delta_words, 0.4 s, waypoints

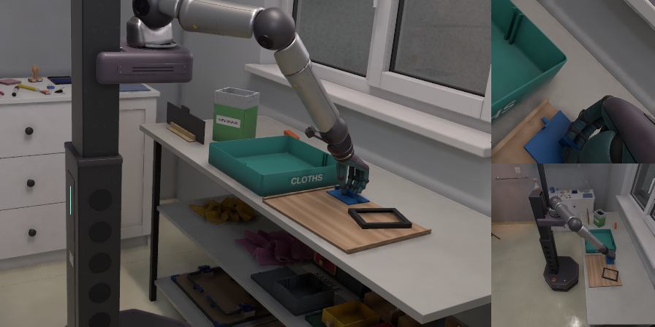R 340 634 1753, 0 100 4, 72 -3 69, 3, tips 16 40 124, 20 60 125, 4 56 125, -12 52 121, -27 54 109. Base. Camera 660, 2 31 95, 100 -7 0

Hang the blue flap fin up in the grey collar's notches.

R up 13 close 3t501516494i500491497m500493497r500499499l500500500 B500500500
